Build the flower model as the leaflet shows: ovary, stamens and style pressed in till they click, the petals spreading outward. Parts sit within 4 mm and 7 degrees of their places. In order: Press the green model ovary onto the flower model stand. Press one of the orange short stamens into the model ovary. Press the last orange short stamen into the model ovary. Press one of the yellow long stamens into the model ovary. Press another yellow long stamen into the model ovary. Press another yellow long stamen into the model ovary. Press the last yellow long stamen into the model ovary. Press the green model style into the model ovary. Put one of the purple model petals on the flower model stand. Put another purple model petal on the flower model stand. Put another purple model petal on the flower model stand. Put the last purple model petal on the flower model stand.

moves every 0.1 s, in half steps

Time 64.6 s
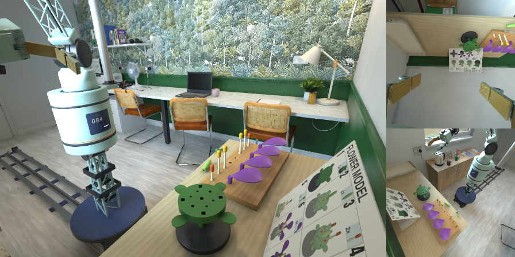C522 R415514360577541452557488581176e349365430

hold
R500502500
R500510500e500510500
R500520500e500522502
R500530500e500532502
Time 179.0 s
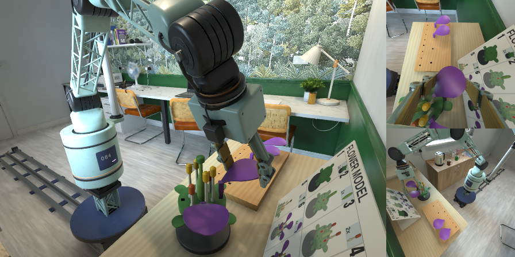C522 R531577358530590531571500430092e433462418

R500508500
R500512500
R500510500
hold
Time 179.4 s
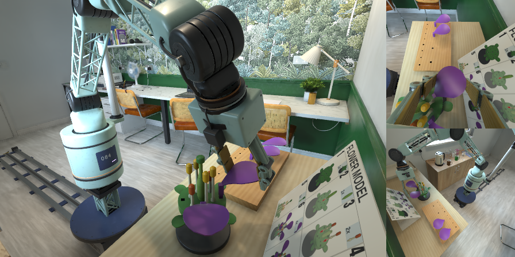C522 R531578358530590531571500430092e433463417

hold
R500510500
R500518500
R500518500
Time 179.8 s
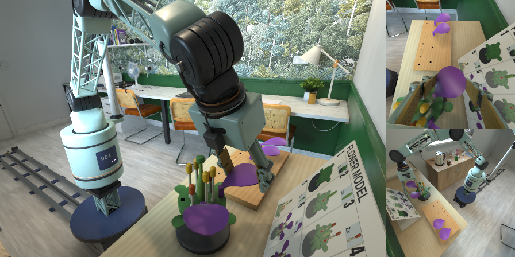C522 R531581358530590531571500430092e433464417

R500508500
R500504500
hold
hold
R500502500500500500514
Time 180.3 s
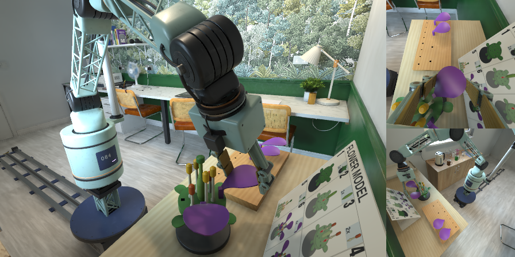C522 R531581358530590531571500430092e434464417

hold
hold
hold
R500494500
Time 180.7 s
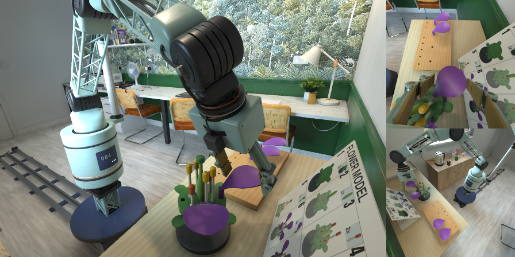C522 R530582358530590531571500430106e434464417

R496470499500502500500
R497444504500504500500
R512434533500510500500
R532446567502516502500
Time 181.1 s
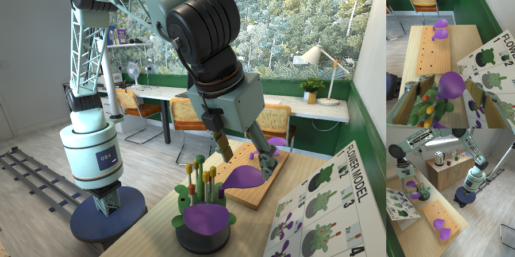C522 R532571363532590530567501426106e431458421

R544468592500518502500
R547486596500520502500
R550500599502522502500
R551508595502522502500
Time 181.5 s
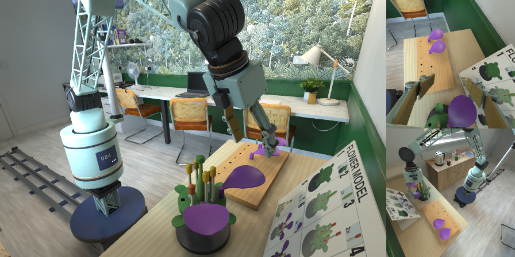C522 R543569384535590524554502416106e433447436

R551514597500522502500
R551518595500524502500
R551524593500524500500
R551530593500524500500
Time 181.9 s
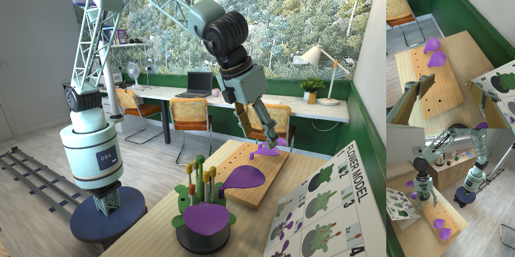C522 R554573405538591517538502407106e438441450

R550532593502524500500
R550538589502522502500
R549546583500522502500
R550554581500520500500
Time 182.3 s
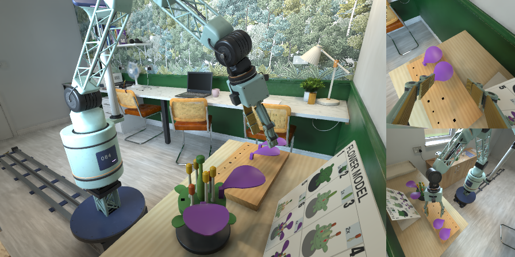C522 R565583424539591511521503402106e445440462

R542556567500518500500
R533558549500514500500
R523552529500510498500
R514540513500506498500
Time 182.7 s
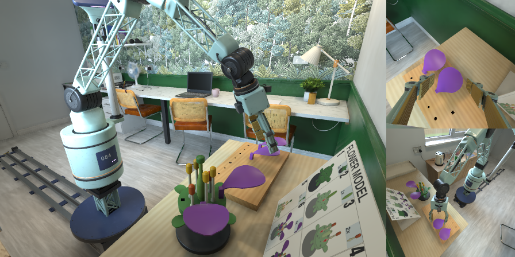C522 R571594433539592507511503401106e453444468

R506522503
hold
hold
hold
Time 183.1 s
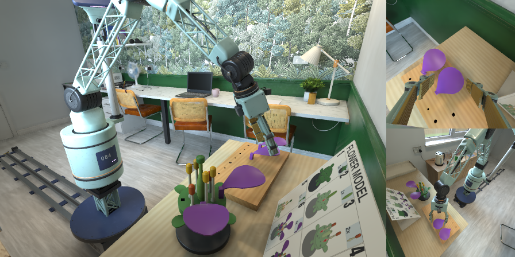C522 R572596433540591507510503401106e454446467

hold
R504516501
R506530501
R508536500
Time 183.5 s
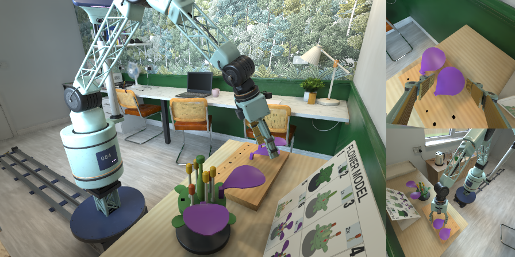C522 R573601433540592507511503401106e456448467

R506528501
R506522501
R504516501
R502506500
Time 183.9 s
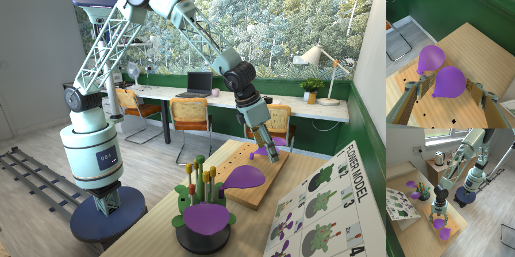C522 R574605433540591507511503401106e459451466

hold
R500500500500502500500
hold
hold
R500500500500500500460
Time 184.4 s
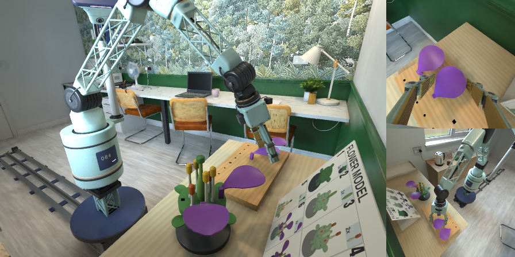C522 R574605434540591507510503401106e459451466

R500500500500500500460
R500500500500500500460
R500500500500500500460
R500500500500500500490
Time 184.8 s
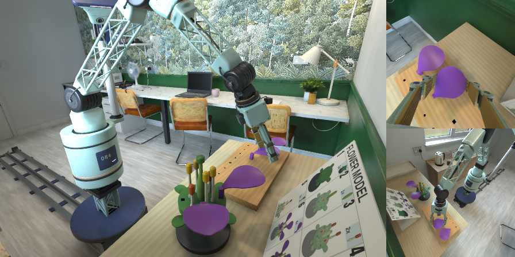C522 R574605434540591507510503401092e459451466

R500500500500500500490
R500500500498500500490
R498496502496500497500
R495490503497500495500
R498474502499500496500
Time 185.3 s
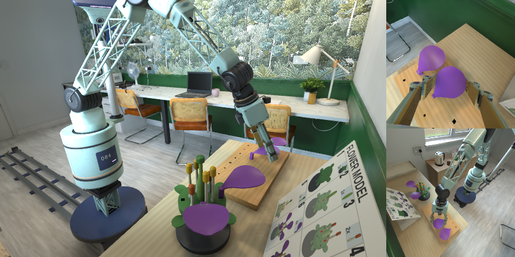C522 R573604434542591505510501400091e457449467

R498458500500500500500
R491434492500512502500
R481416484500524500500
R462410473500534500500
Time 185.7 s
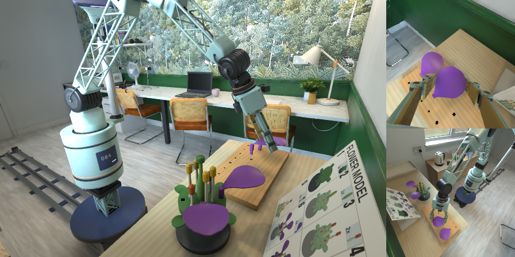C522 R571590432543590501501501400091e450441470

R450418462500538502500
R443428457499540504500
R440438454499542504500
R440450452497542504500
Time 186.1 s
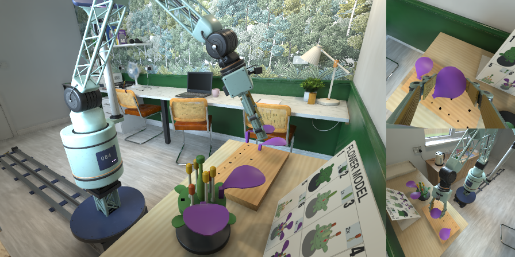C522 R559574423542590489471502404091e438429475

R438454452497542504500
R438458452499542504500
R436460451499544504500
R434462449497546506500
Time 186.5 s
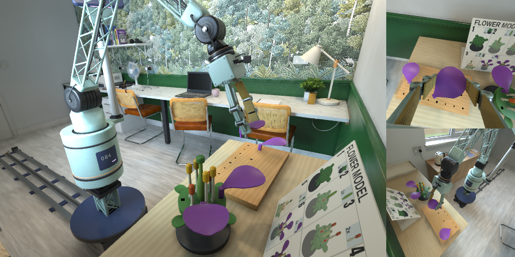C522 R546564413537590477443503418091e428422477

R431464446497548506500
R426462441497552504500
R420462438497556504500
R416466437497558506500
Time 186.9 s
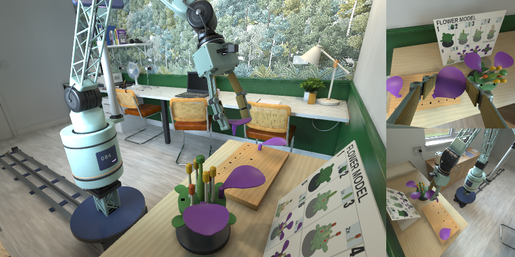C522 R530556401526590465417502445091e420418478

R417468435497558506500
R415470435497558506500
R411472432499558506500
R411476432499558504500
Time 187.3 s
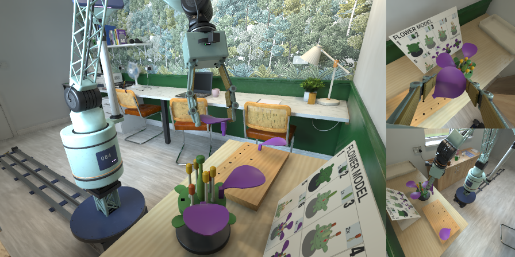C522 R512549387508591459401502484091e416416476

R409478432497558506500
R409486432497556506500
R409490432497556506500
R409498432499554506500
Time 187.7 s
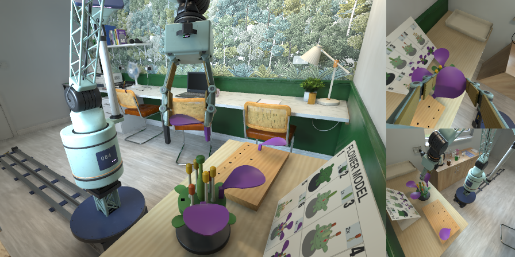C522 R492545372490591459403501526091e414417470

R411506432499552506500
R420532438497548504500
R434560451497544504500
R462588473497540504500
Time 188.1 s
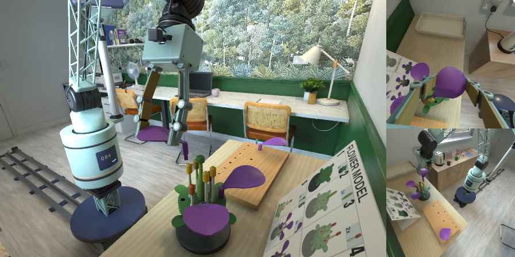C522 R477549360478591465417501555091e416423458

R485600491499532504500
R498594500499518504500
R502578502
R502556502
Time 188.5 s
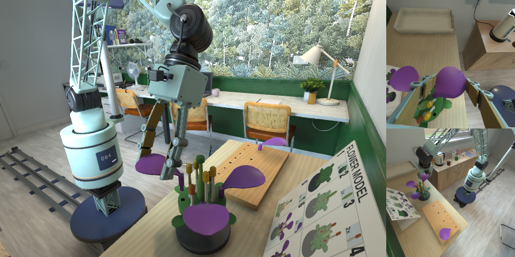C522 R474570358468590470429499570091e425432450

R500538502
R498518502500500498500
hold
hold
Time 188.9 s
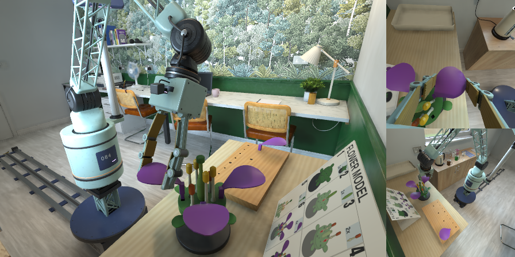C522 R473576358469590470429499570091e426433449

hold
hold
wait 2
R500504498
R501506496
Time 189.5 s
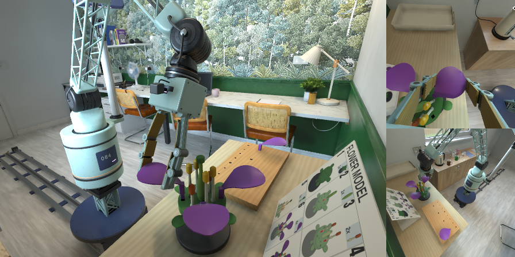C522 R473576358469590470429499570091e426433449

R501506496
R500504498
R500508500
R500512500
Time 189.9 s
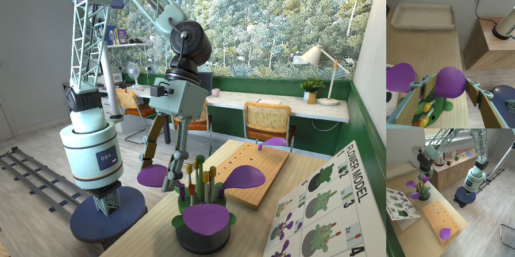C522 R473577358469590470429499570091e427434448

R500510500
hold
hold
hold
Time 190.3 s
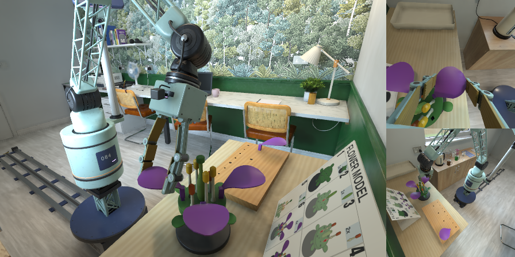C522 R474579358469590470429499570091e427435448

R500508500
R500518500
R500518500498500500500
R500508500
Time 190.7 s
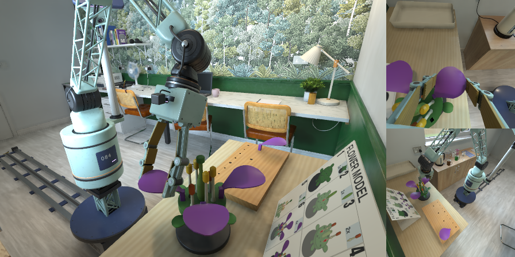C522 R473581358469590469429500570091e428435447

R500502500
hold
hold
hold
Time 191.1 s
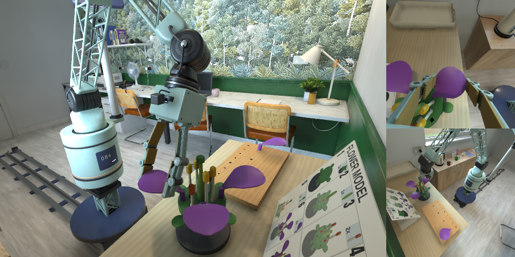C522 R473581358469590469429500570091e428435447

R500502500500500500514
hold
hold
hold
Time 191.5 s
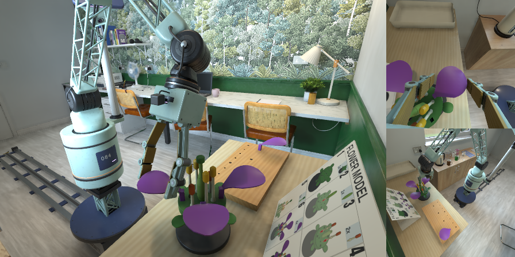C522 R473582358470590469429500570106e428435447

hold
hold
R504484503
R509456508
R517426517500496500500
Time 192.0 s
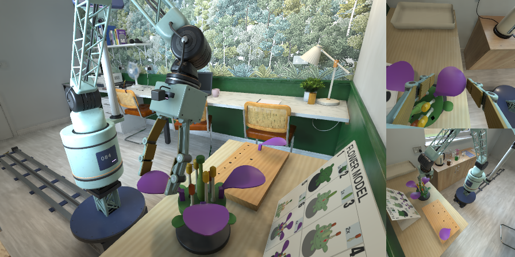C522 R474577359470590469429500570106e427434449

R527412528500490502500
R540408536502488502500
R552416547502488500500
R561430554502486500500
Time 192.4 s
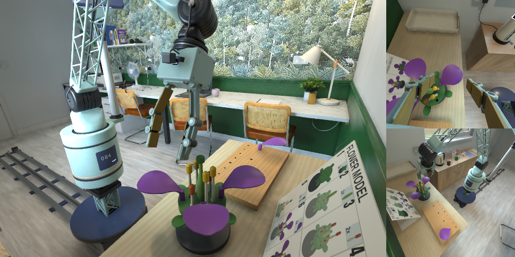C522 R483558366473590467423500564106e424427459

R568442562500486502500
R575456567502486502500
R578468572502484502500
R580478572502484500500
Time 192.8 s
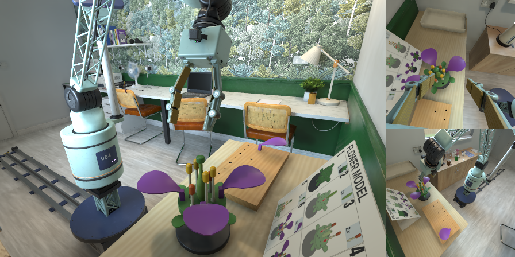C522 R498547381476590464416499554106e427424469

R583486575502484500500
R584494573502484500500
R584502573502482500500
R584506573502482498500
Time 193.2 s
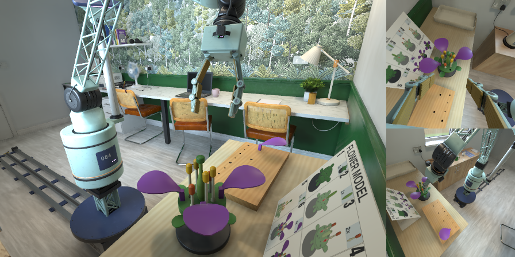C522 R516545397479590461410498543106e434426477

R584512573502482498500
R584516573502480498500
R582520573502480498500
R582524571500482498500
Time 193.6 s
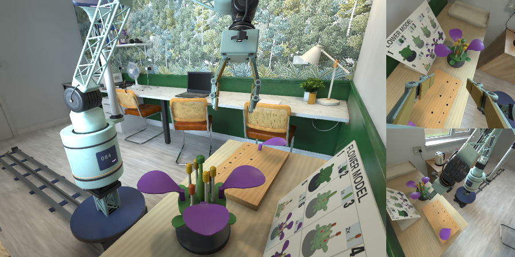C522 R534548413484590460405497530106e443430484

R583528569502482498500
R583534569502480498500
R579536568503480496500
R581540568501482496500
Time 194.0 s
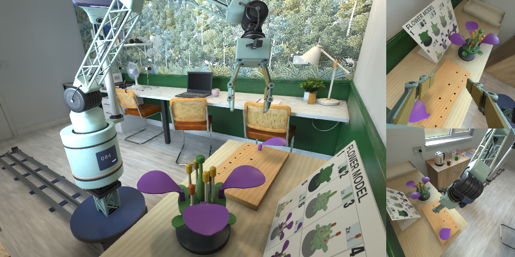C522 R552555429490590459401496517106e454437491

R579544566501482496500
R579548564502482498500
R576552561502482498500
R576558559501482496500
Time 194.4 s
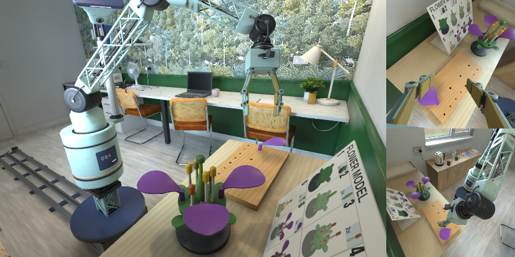C522 R569565443494591458400495504106e465447498

R572562559501482496500
R569568554503484496500
R567576545503484496500
R556580535501486496500
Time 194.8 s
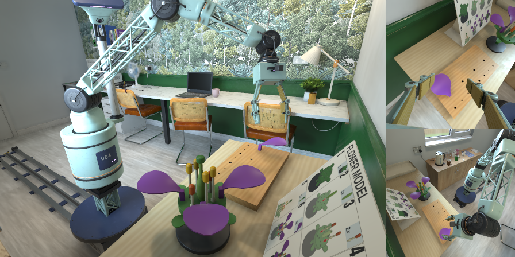C522 R584579455499591459400495493106e476459503

R544582525501488496500
R529572510501490496500
R513556498501492496500
R503534494
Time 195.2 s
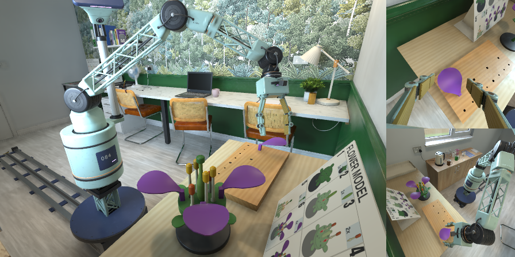C522 R591593458501591458401495487106e483468505

R501514496
hold
hold
hold
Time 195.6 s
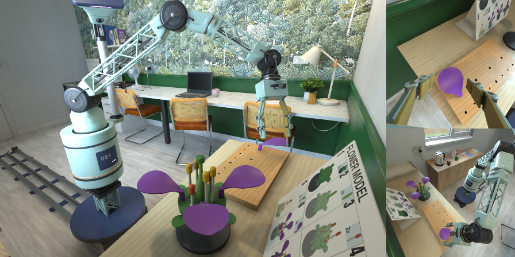C522 R591596458503591459401497485106e483468504

hold
R499514496
R500530492500498498500
R500536492
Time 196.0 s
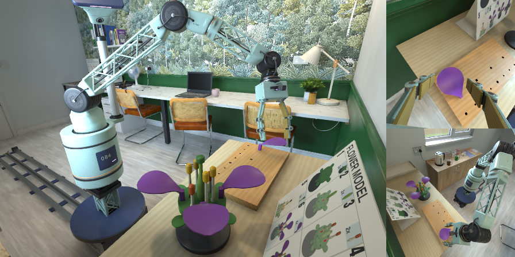C522 R591600457504591459401497485106e483469503

R499528494
R499522494502500500500
R501516494
R500508498500500500500
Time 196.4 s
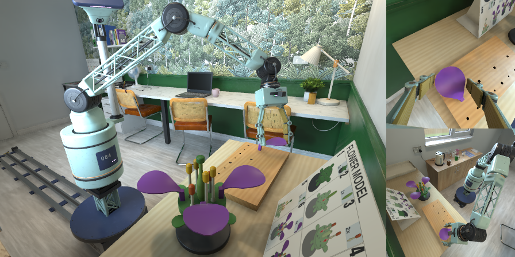C522 R591605456504591460401497485106e484471502

hold
hold
hold
R500500500500500500460
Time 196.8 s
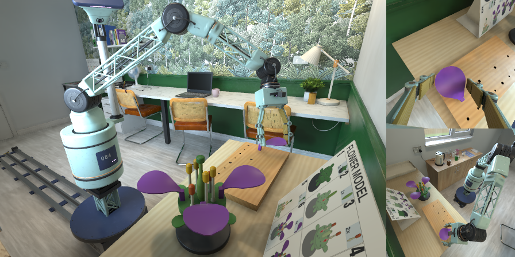C522 R591605456504591459401497485106e484471502

R500500500500500500460
R500500500500500500460
R500500500500500500460
R500500500500500500490
R500500500500500500490
R500500500500500500490
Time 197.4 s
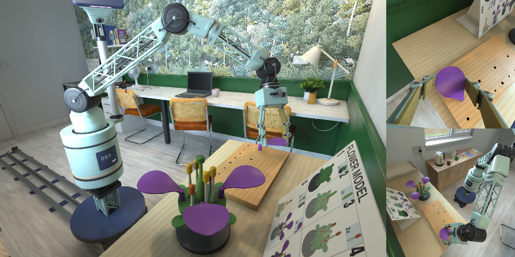C522 R591605456504591459401497485092e484471502

R498496502498500498500
R497490504497500495500
R498474502497500495500
R496460497498498498500
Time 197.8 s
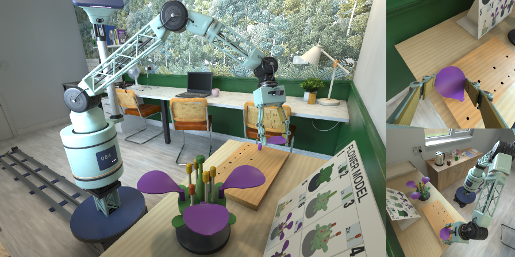C522 R590602456506590457401500484092e482468504

R488442490500488500500
R474426479500476502500
R452424462502464500500
R436434451504456501500
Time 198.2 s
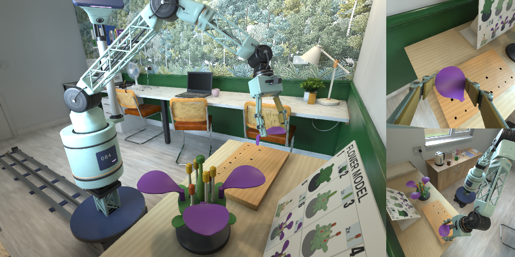C522 R585588452514590458405500468092e471453501

R427444443504452501500
R429452444502450500500
R433462446502454502500
R440468452502458502500
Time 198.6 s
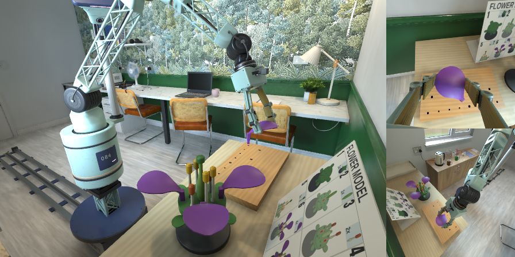C522 R569578440529590466424500435092e451435492

R449476460501464504500
R452480462502468502500
R457484467502470502500
R461484470502472502500
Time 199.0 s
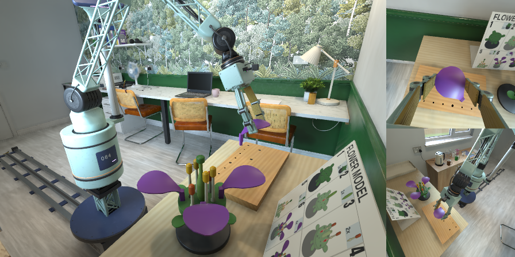C522 R559573431536590475444500417092e439427485

R466486473502474502500
R466488473502474500500
R468488474502474500500
R468490474500474500500
